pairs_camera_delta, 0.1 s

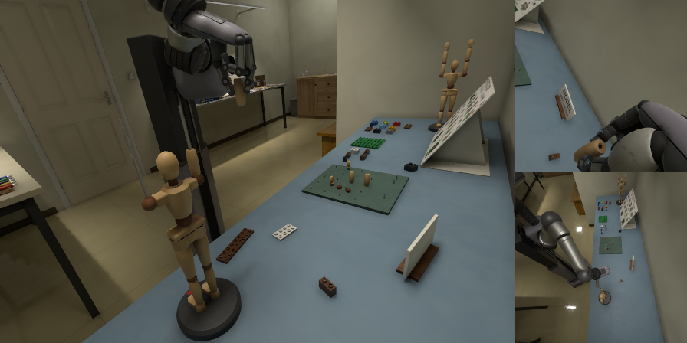R -30 -138 393, 15 85 51, 95 1 -31, 5, tips 13 26 105, 13 50 106, 6 37 57, -9 35 50. Base. Camera 1143, -12 -91 -40

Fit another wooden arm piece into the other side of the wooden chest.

position x=-45 y=-2 z=-47 rotation rx=+0.5 ry=+3.6 rz=+1.6 grip=-5 thumb thumb_x=+1 thumb_y=+6 thumb_z=-1 index index_x=+1 index_y=-5 index_z=-1 middle middle_x=+0 middle_y=+0 middle_z=+0 ring ring_x=+0 ring_y=+0 ring_z=+0 | base forward=+0 left=+0 turn_left=+0.0
